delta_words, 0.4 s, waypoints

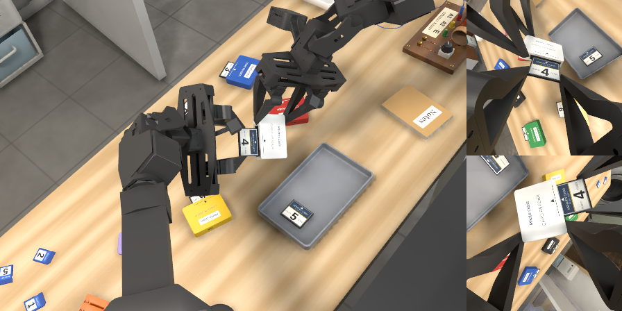R -11 650 517, -56 81 -16, -73 -58 -36, 54. L -64 636 461, 47 75 47, 0 53 -85, 42. Camera 790, -9 82 56, 99 11 0

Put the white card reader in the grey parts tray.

R down 1 away 3 tipaway 1 close 10 L right 1 down 1 away 3 tipaway 0 close 10
